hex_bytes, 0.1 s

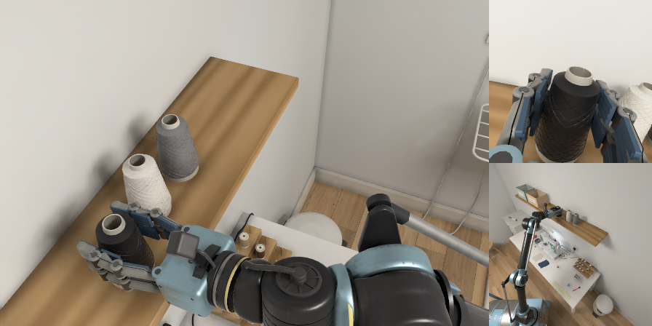R -185 510 341, -89 13 44, 45 0 89, 54. Camera 2023, -3 74 67, 100 4 0

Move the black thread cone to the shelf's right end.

7F482D79E7E57E17FDABE
